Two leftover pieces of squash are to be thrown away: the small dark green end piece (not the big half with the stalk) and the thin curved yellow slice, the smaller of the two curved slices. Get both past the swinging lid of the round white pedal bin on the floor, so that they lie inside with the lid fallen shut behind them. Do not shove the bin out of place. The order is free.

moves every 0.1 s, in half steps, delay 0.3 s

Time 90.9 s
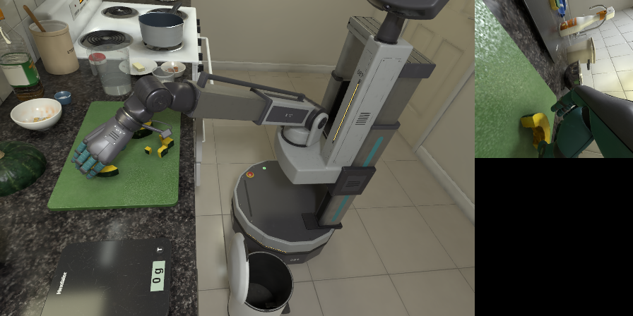C544 R425641376444581518469499405056t515512622i521584623m504583623r488583619l472584605e478609410

hold
hold
hold
Rt500503500i500502499m500496500r500496500l500502500
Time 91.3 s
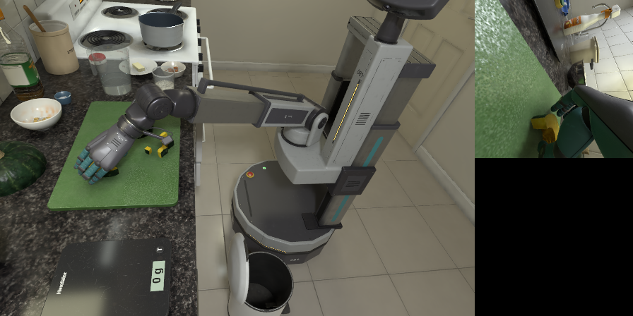C544 R425644376444581518469499405056t515512622i521584623m504583623r488583619l472584605e478611410

Rt500504500i500500499m500495500r500495500l500501500
Rt500504500m500495500r500495500
Ri500495500m500495500r500495500l500497501
Ri500492500m500495500r500495500l500496501
Rt500501500m500495500r500495500l500496501
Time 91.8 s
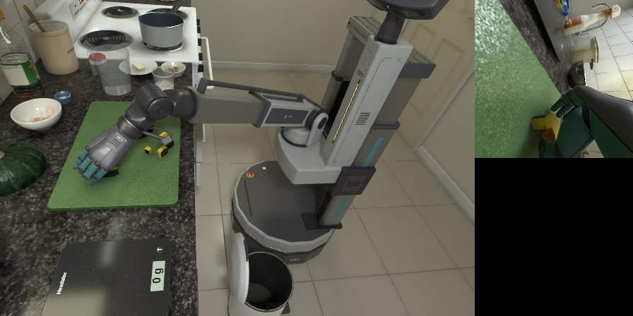C544 R425644376444581518469499405051t515516622i521584623m504579623r488579619l472586605e478611410

Rt500501500i500494500m500495500r500495500l500496501
Rt500502500i500495500m500495500r500495500
Rt500503500m500495500r500495500l501496501
Rt500503500i500496500m500495500r500495500l501495501
